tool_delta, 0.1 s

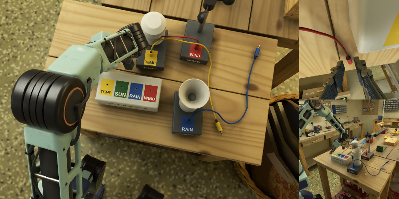R -226 987 324, -65 76 2, -2 1 -100, 27. Base. Camera 1025, 0 98 21, 100 0 0

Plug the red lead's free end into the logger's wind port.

R500501515500501500500
